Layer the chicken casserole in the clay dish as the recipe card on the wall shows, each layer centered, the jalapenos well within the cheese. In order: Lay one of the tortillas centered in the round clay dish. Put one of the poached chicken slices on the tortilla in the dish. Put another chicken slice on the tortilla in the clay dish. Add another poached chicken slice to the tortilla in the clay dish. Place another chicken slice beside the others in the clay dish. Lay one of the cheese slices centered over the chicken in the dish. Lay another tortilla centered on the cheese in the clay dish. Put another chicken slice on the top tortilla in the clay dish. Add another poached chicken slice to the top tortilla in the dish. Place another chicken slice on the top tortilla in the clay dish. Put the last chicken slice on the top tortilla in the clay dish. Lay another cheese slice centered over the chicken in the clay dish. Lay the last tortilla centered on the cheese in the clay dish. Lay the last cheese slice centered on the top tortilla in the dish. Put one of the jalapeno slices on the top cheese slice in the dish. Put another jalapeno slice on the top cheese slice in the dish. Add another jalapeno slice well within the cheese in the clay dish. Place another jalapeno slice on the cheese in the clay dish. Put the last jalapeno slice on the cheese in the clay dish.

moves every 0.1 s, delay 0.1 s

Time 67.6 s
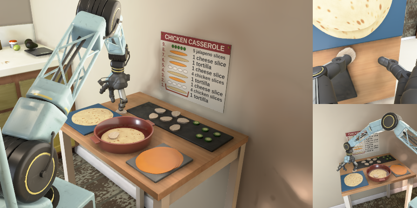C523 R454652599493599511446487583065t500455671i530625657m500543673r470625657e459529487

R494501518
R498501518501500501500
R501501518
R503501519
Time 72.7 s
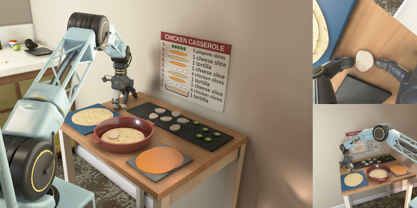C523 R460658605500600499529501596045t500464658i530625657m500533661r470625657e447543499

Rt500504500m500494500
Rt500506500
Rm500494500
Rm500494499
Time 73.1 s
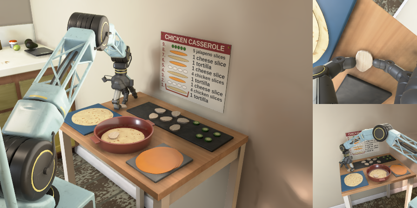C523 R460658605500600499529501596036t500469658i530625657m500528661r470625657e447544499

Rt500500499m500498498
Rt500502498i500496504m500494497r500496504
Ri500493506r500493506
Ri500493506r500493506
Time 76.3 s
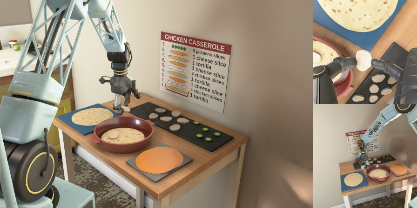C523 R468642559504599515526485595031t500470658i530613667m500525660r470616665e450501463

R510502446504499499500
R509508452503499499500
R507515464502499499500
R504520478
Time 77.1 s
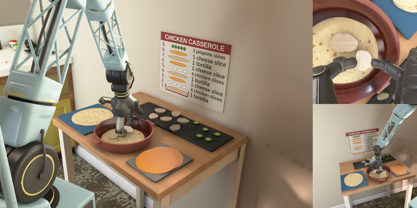C523 R473653532505597522524477594031t500470658i530613667m500525660r470616665e453492448

Rt500496500i500509492m500507500
Rt500495500i500506495m500508500
Ri500505496r500505496
Rr500505495
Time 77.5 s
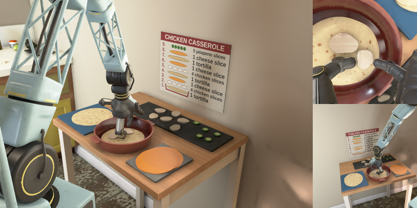C523 R473654532505597522524477594041t500467658i530618663m500531660r470620661e453493450

Ri500505496
Ri500503497r500504496
Ri500502498r500503497
Ri500503497r500503497
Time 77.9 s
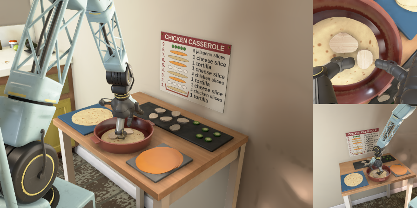C523 R473653532505597522524477594045t500465658i530622659m500533660r470620661e453493450

hold
Rr500503497
Rr500503497
R500495500500499500500t500499500m500501500r500503497
R501486501500498500500r500503497
R505479505500492500500r500503497
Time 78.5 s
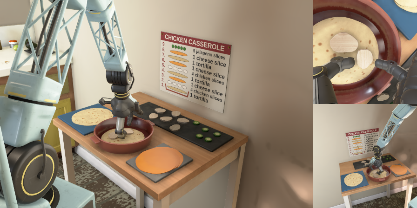C523 R473652532505597522523477595045t500465658i530622659m500533660r470617663e453492449

R509476511499483500500m500501500e511497489
R513478517497476500500r500505496e518502494
R514485521497471500500r500506495e529510500
R517493522497468500500
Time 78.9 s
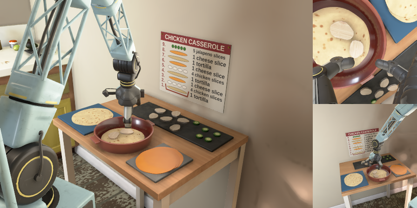C523 R477642538500598520495480598047t500464658i530622659m500534660r470617664e457491444

R518498522497468500500r500505496
R516500523497468499500r500505496
R516501523497467499500r500505496
R517502523497467498500r500503497
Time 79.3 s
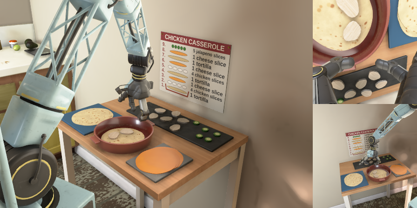C523 R484641547492599513448485584047t500464658i530622659m500534660r470622660e472499448

R517502522498468498500
R515502522498468498500
R515502522499468497500
R516503523499468496500
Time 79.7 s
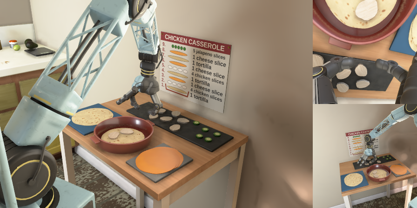C523 R491642557491599504414490549047t500464658i530622659m500534660r470624657e483510456

R516504522499468496500
R515508522500468497500
R514513521501470497500
R512517517501475497500
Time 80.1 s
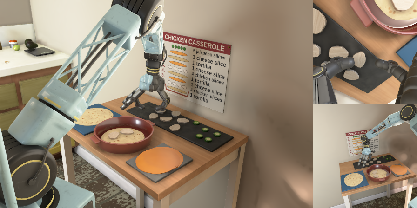C523 R498645567494600500400494502047t500464658i530622659m500534660r470624657e490521463

R507518511501484498500
R503515505501492499500
hold
R500502500500500499500
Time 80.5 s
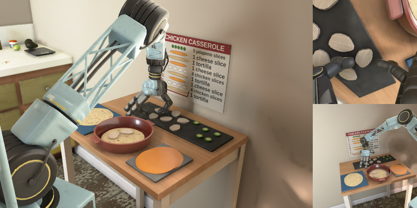C523 R501652571497600499402497481047t500464658i530622659m500534660r470624657e493529468

hold
hold
R500500500
R500502500500502500500
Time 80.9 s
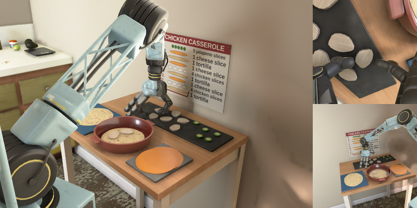C523 R501652571497600499402497481047t500464658i530622659m500534660r470624657e493529469

R500505500500504500500
R500506500500505500500
R500505500500504500500
R500505500
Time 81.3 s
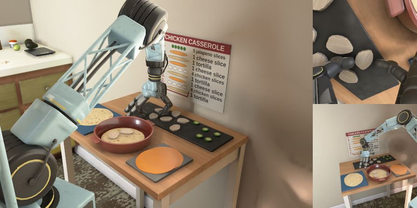C523 R501654571497600499401497487047t500464658i530622659m500534660r470624657e493530469

R500505500500501500500
R500504500
R500503500
R501502500
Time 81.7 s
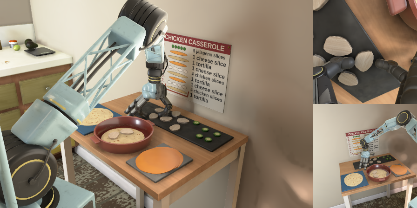C523 R501656571497600499401497488047t500464657i530622659m500534660r470624657e493531470

R500503500
R500500500t500499501
hold
Rt500498501
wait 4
R500500499t500499501
Rt500500501i500502498m500498500
Rt500504500m500495500
R500500500
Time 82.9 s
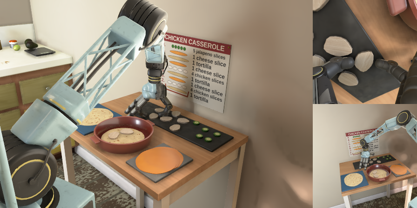C523 R501656571497600499401497488047t500463658i530622659m500534660r470624657e493531470

Ri500503497m500495500
Rt500504500m500495500
Rt500506500m500495500
Rm500495500
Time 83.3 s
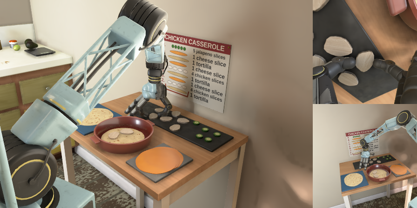C523 R501656571497600499401497488037t500467658i530621660m500528660r470624657e493531470

Rm500495500
Rt500500499m500498499
Rt500502499i500501499m500495498r500496504
Ri500498501r500493506
Ri500497503r500493506
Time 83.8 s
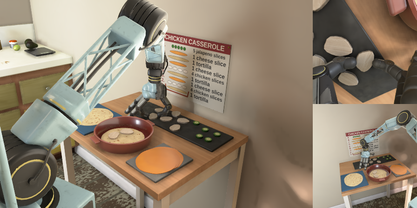C523 R501656571497600499401497488034t500469658i530620661m500527660r470623659e493531470

Ri500498502r500494505
Ri500499500r500494504
hold
Ri500499500r500497502
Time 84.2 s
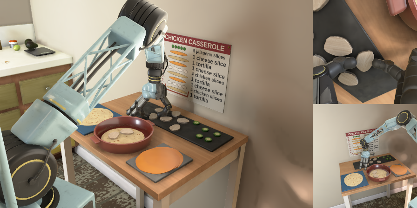C523 R501656571497600499401497488034t500469658i530614666m500526660r470614666e493531470

R500500500r500495503
hold
Ri500506496
R500499500
hold
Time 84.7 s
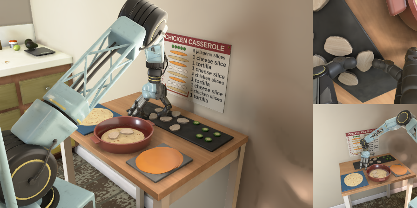C523 R501656571497600499401497488034t500469658i530609669m500526660r470609669e493531470

hold
hold
R500499500r500501500
R500498500
R500497500
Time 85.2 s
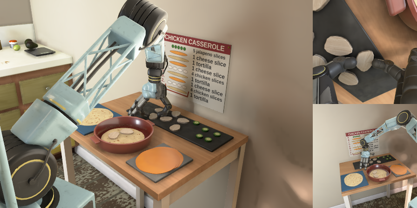C523 R501655571497600499401497488033t500469658i530614666m500526660r470609669e493530470

R500496500
R500493500i500502498r500500499
R500488499r500501499
R499481497500499500500r500500499
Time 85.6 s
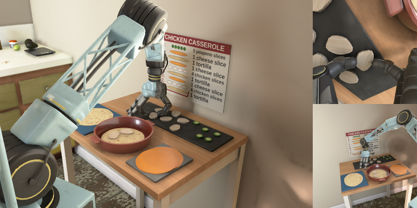C523 R501653571497600499401497488033t500470658i530614666m500525660r470609669e492529469

R495472491500495501500t500503499
R490467482500491502500
R484473469499485503500
R479484458498479504500m500496499
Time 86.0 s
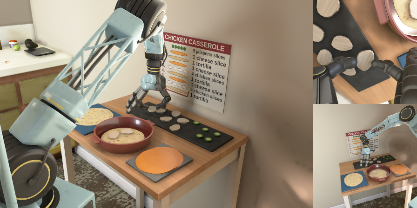C523 R499642567496600500402496481032t500470658i530611668m500526660r470609668e491522463

R475494452498476505500
R474500450497476505500
R473503450496475505500
R473504450496475505500
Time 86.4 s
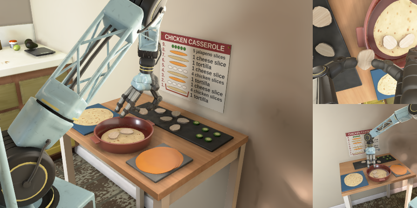C523 R488638547491600495414490449032t500470658i530611668m500525660r470609668e493512449

R473503449496475505500
R474504450495476504500
R476509455495477503500
R478514461495480503500
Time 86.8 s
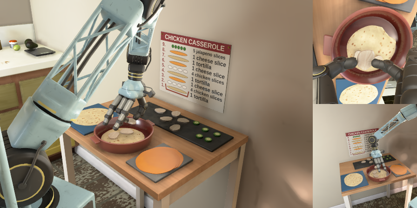C523 R477640525489598486440483422032t500470658i530611668m500525660r470609668e493506439

R484519472496486503500
R491521484498492502500
R496521492499496501500
R498518496
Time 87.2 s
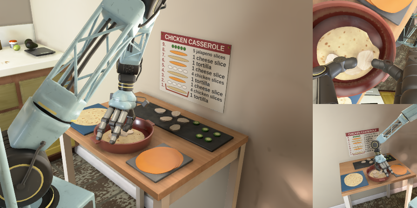C523 R469647512490597480459477411031t500470658i530611668m500525660r470609668e495506438

R499510499t500500499i500509493m500499499r500504498
Rt500497500i500507494m500505500r500511493
R500500500t500494500i500506495m500508500r500514490
Ri500512490m500508500r500511492
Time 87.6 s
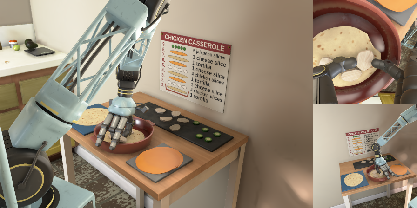C523 R469652511490597479460477411034t500469658i530614666m500526660r470614665e496509440

Ri500513489m500505500
Ri500511491
Ri500503497
hold
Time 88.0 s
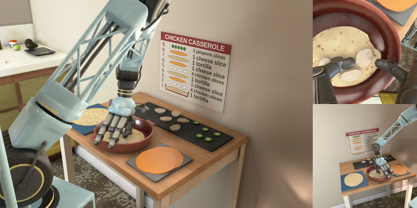C523 R469652511490597479460477411046t500465658i530624657m500534660r470624658e496509440

hold
R501491501500501500500t500499500
R502482504500504500500
R507476512501513499500
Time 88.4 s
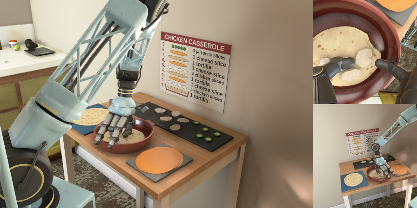C523 R469651511490597479460477411046t500464658i530624657m500534660r470624658e496508440

R512475522501523499500
R515483528501530499500
R517493531502533498500
R517498532502533498500
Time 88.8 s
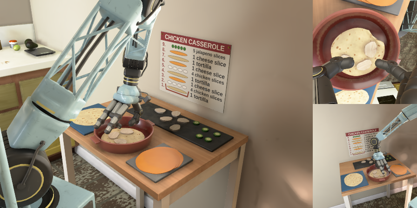C523 R474641520486598484434479428047t500463658i530624657m500534660r470624658e493505438

R517500531502533498500
R517501531502533498500
R517501531501533497500
R517501531501533497500
